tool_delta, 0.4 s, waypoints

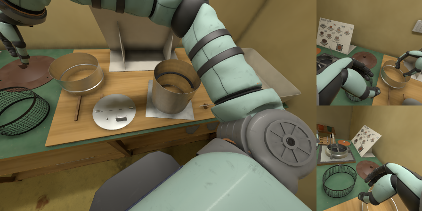R -318 195 237, -26 90 -34, -79 0 61, 25, tips 13 20 105, 18 58 106, 3 58 105. L -387 150 105, 57 66 48, 75 -20 -63, 27, tips 12 -20 105, 17 -59 105, 3 -59 105. Base. Head -32 49. Camera 434, 9 85 52, 99 -11 0

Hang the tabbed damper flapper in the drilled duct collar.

R434395553495465539499t501500499i500500500m500500500 L500500500500500500499t500500500i500499499m500500500 B500500500 E500500
